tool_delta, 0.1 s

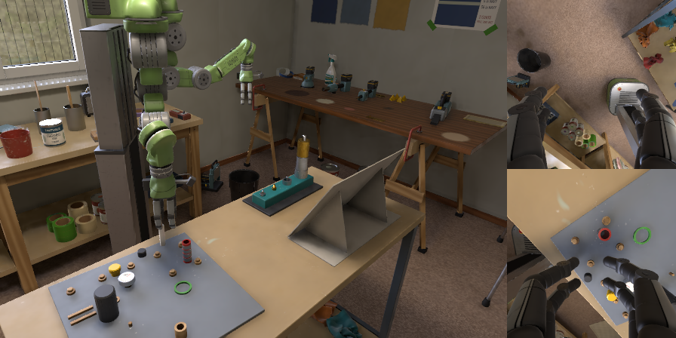R -237 608 898, 1 100 1, 15 0 -99, 34, tips 18 -25 147, 18 25 147, -18 25 147, -18 -25 146. L -27 519 1903, 0 100 0, 4 0 -100, 126, tips 18 74 147, 18 -74 147, -18 -74 147, -18 74 147. Base. Camera 751, 1 44 90, 100 -2 0

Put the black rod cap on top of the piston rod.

R442494526500498510501t500500500i500500501m500500500r500500501 L500500500 B500500500
